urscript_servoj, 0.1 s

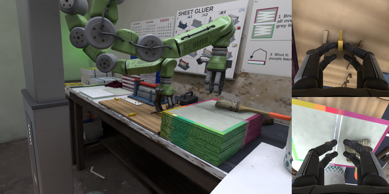R joints 28 -15 80 48 118 150 78, 448 -393 1037, 0 -1 -100, 98 22 0, 14, tips 18 -15 147, 18 15 147, -18 15 146, -18 -15 146. L joints -47 16 20 64 137 124 108, 408 -149 887, 0 0 -100, -26 97 0, 20, tips 18 18 147, 18 -18 146, -18 -18 147, -18 17 147. Torso joints 812. Base. Camera -251 -766 1185, 63 74 -25, 77 -64 5
servoj([0.4874, -0.2629, 1.4020, 0.8425, 2.0605, 2.6144, 1.3558]) # right
rq_move(227) # right
set_thumb([0.018, -0.015, 0.147]) # right
set_index([0.018, 0.015, 0.147]) # right
set_middle([-0.018, 0.015, 0.146]) # right
set_ring([-0.018, -0.015, 0.146]) # right
servoj([-0.8133, 0.2767, 0.3458, 1.1169, 2.3867, 2.1682, 1.8908]) # left
rq_move(215) # left
set_thumb([0.018, 0.018, 0.147]) # left
set_index([0.018, -0.018, 0.146]) # left
set_middle([-0.018, -0.018, 0.147]) # left
set_ring([-0.018, 0.017, 0.147]) # left
set_torso([0.812])
set_base([0.000, 0.000, 0.0000])

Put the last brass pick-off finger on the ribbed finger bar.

rq_move(228) # right
set_thumb([0.018, -0.015, 0.146]) # right
set_middle([-0.018, 0.015, 0.147]) # right
set_ring([-0.018, -0.015, 0.147]) # right
servoj([-0.8134, 0.2756, 0.3463, 1.1183, 2.3872, 2.1683, 1.8904]) # left
rq_move(221) # left
set_thumb([0.018, 0.015, 0.147]) # left
set_index([0.018, -0.016, 0.146]) # left
set_middle([-0.018, -0.015, 0.147]) # left
set_ring([-0.018, 0.014, 0.147]) # left
set_base([0.000, 0.000, -0.0003])
